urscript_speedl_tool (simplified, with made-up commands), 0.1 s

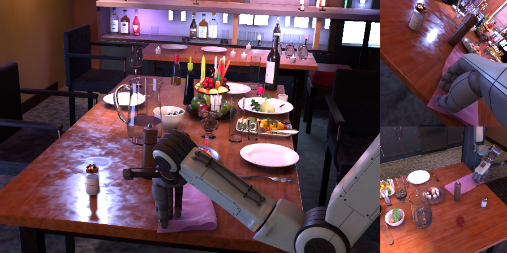R -43 620 1055, 3 100 0, -7 0 100, 19, tips 20 38 148, 27 75 149, 5 76 150, -16 76 146. Camera 639, 1 34 94, 100 -4 0

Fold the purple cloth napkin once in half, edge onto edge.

speedl(in_tool([-0.002, -0.005, 0.001, 0.00, 0.00, 0.00]), a=5)
rq_move(197)
set_thumb([0.000, 0.000, 0.000])
set_index([0.000, 0.010, 0.007])
set_middle([0.000, 0.000, 0.000])
set_ring([0.000, 0.000, 0.000])
